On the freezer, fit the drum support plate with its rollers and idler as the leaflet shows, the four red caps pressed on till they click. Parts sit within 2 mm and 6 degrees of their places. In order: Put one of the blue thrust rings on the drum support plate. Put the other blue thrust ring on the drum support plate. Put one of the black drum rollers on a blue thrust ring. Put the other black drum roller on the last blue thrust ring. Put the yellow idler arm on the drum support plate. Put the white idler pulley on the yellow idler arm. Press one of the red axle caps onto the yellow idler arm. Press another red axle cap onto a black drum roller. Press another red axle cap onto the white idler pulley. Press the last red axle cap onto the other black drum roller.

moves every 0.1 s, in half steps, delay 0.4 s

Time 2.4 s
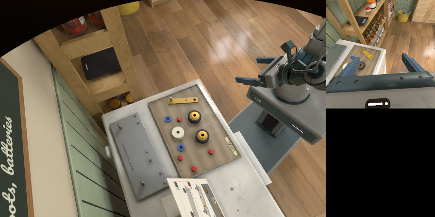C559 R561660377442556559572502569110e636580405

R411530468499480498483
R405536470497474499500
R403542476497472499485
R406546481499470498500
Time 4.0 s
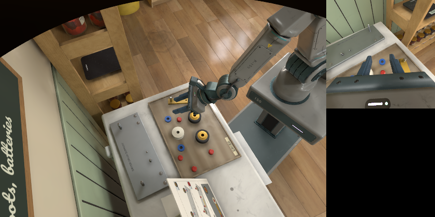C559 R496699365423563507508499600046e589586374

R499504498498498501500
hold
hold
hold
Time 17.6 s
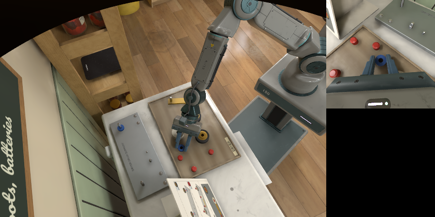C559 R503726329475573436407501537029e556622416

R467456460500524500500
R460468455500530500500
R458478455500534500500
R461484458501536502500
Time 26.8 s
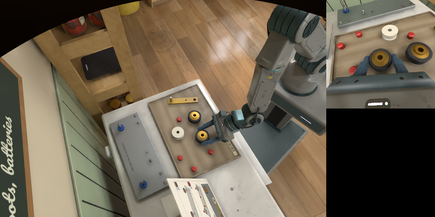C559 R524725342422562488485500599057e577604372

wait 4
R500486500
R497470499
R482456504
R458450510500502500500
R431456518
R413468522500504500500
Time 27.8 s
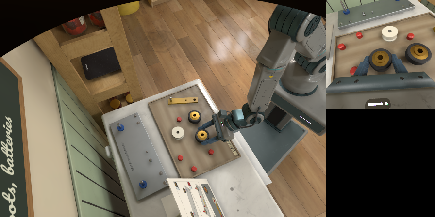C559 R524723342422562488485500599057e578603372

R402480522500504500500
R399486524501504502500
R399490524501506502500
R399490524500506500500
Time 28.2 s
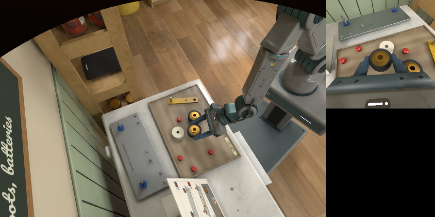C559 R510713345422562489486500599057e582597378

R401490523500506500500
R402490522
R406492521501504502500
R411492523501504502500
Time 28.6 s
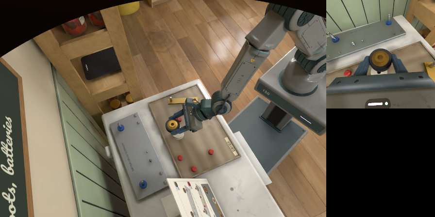C559 R488711350422562493491500600057e576602380

R426492516500504500500
R440494514
R458494508
R471496504
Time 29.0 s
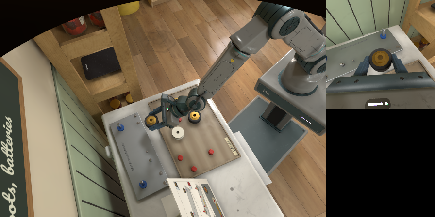C559 R469710354422562495493500600057e570607380

R486498502
hold
hold
R501498502
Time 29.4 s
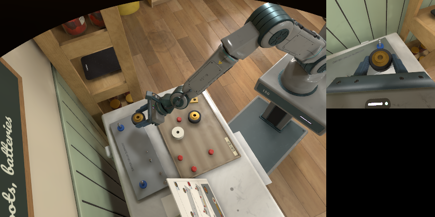C559 R457708357422562496495500600057e566612377

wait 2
R486500498
R465500496
R445502494
R431502494
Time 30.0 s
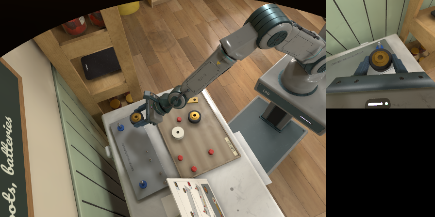C559 R456708358422562496495500600057e565613377

R432504491
R440504490
R459506492
R479512497
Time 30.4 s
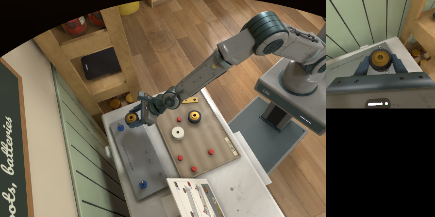C559 R449709357422562496495500600057e563618373

R491514500
R498510501
R501510502
R503512501
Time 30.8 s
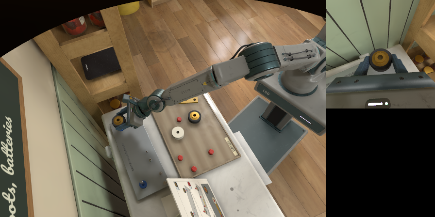C559 R436710356422562496495500600057e560632360

R500512500
R499510498
R500514500
R502522499
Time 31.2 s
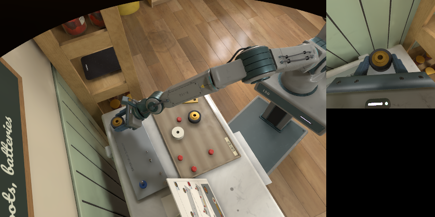C559 R435713356421562497496500600057e558634361

R502530499
R500540500
R500550500
R500558500
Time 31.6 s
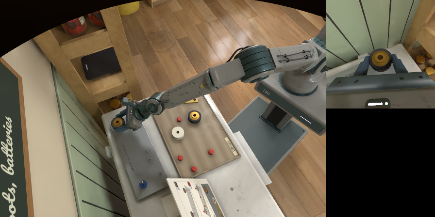C559 R435714356421561497496500600057e557634362

R500562500
R500566500
hold
hold
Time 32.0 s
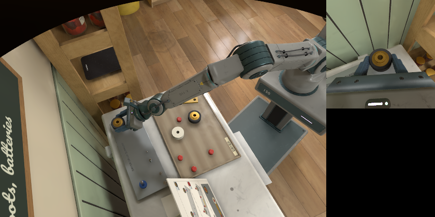C559 R435714355419559497496499600057e556634365

R500546500
R500528500
R500512500
R502500499
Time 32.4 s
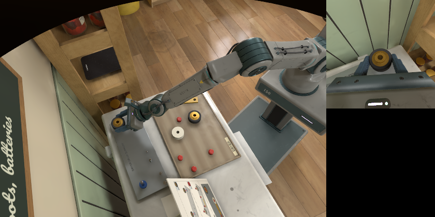C559 R435714355418557497496499600057e555634367

R502498499
hold
hold
R498496501
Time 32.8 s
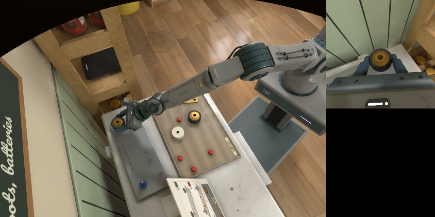C559 R435714356421561497496500600057e557634363

R497496503
R499502503
R499508503
R501512502
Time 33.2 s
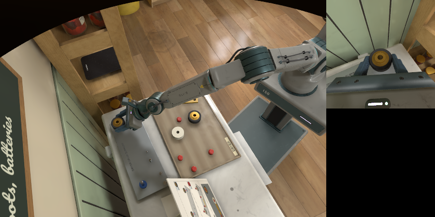C559 R435714356422562496495500600057e558634361

R500510500
R500506500
hold
hold
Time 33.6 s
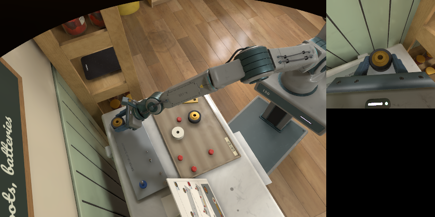C559 R435715356422562496496500600057e557635362

hold
R500510500
R500520500
R500524500
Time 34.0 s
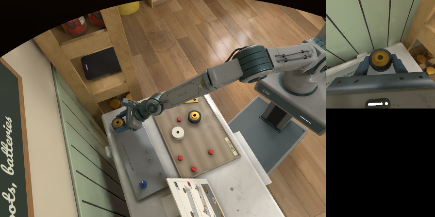C559 R435716356422562496495500600057e557635362

R500520500
R500516500
R500512500
R501506502
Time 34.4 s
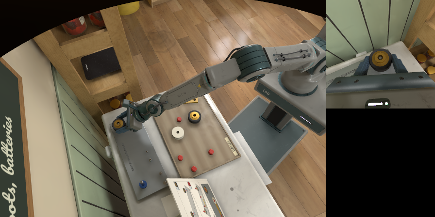C559 R435719356422562496495500600057e556636364

R501506502
hold
hold
R500504500500500500515
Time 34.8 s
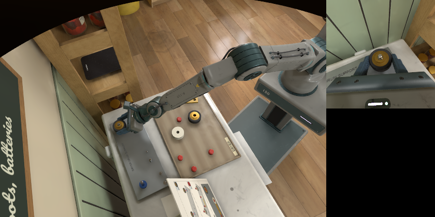C559 R435722356421562496495500600057e554637366

R500500500
hold
R502496499
R506488499
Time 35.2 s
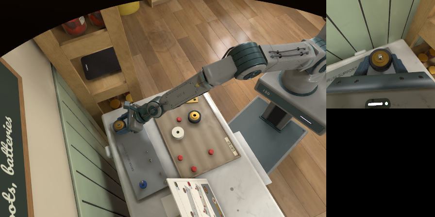C559 R435722356421561496495500600072e553637368

R514476502
R532460503
R549452506500502500500
R574460513499504498500e540422526
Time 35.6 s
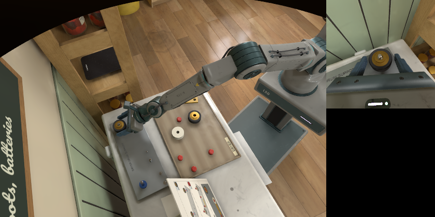C559 R435721356421561496495500600072e554636367

R594476512499506498500e544422533
R604490512500508500500
R607502513502508499500
R607508513502508499500
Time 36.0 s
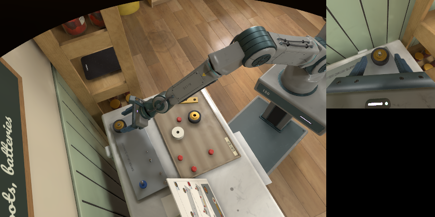C559 R446712357421562497496500600072e560622372

R607510513499508498500
R608510515499508498500
R608510515500510500500
R607512513500510500500
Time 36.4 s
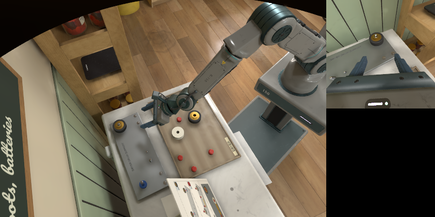C559 R469711359421561502502500600072e569608379

R606512511499508498500
R602510513499508498500
R598510513500508500500
R585510512502506499500
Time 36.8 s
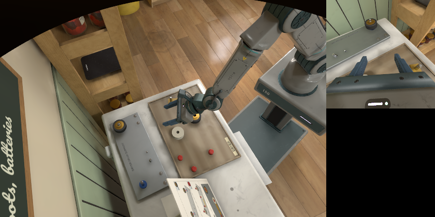C559 R489712362421561506507500600072e576602380

R568508509
R549506506500502500500
R533504505500502500500
R516502501
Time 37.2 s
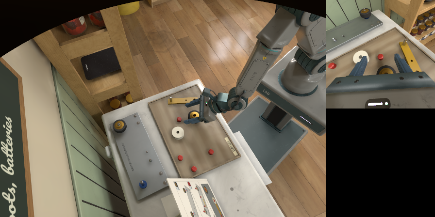C559 R513714365422561510513500599072e584596379

hold
hold
R492512501
R486524502
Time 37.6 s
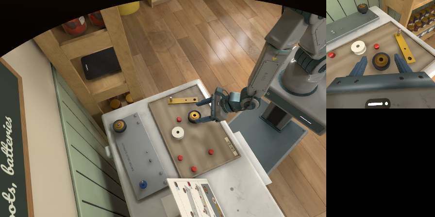C559 R521715366422561511513500599072e586595379

R481536502
R486542502
R492536501
R496526502
